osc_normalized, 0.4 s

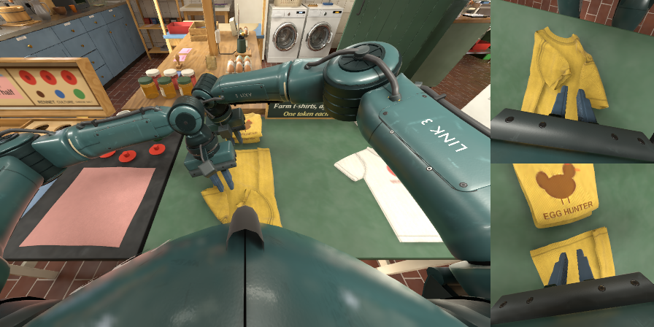R 533 31 78, 19 -28 -94, -4 -96 28, 18. L 346 53 85, -16 -28 -95, -9 96 -26, 18. Base. Head 0 50. Camera 106 0 464, 64 0 -77, 0 -100 0

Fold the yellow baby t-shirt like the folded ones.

[0.001, 0.088, 0.012, 0.170, -0.002, 0.015, 0.67, 0.009, 0.061, 0.011, 0.209, 0.040, 0.401, 0.67, 0.000, 0.000, 0.000, 0.000, 0.000]
